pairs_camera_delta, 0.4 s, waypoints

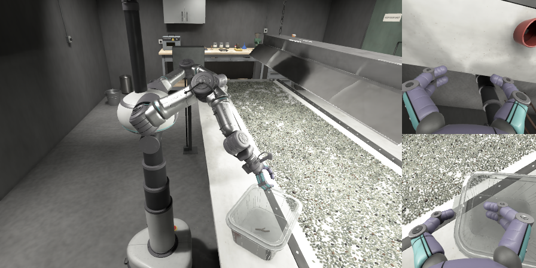R 224 155 697, 67 74 4, -42 42 -81, 38, tips 0 -24 85, 8 23 85, -8 27 88. L 90 -118 1212, -1 89 46, 15 46 -87, 55, tips 0 34 87, 8 -33 88, -8 -32 88. Camera 1492, 1 -89 -46

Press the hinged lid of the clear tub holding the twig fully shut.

R: position x=-63 y=-59 z=-2 rotation rx=+0.0 ry=+0.1 rz=-0.1 grip=+34 thumb thumb_x=+0 thumb_y=-19 thumb_z=+11 index index_x=+0 index_y=+19 index_z=+11 middle middle_x=+0 middle_y=+16 middle_z=+9 | L: position x=-1 y=+0 z=+0 thumb thumb_x=+0 thumb_y=+1 thumb_z=+0 index index_x=+0 index_y=-1 index_z=-1 middle middle_x=+0 middle_y=+0 middle_z=+0
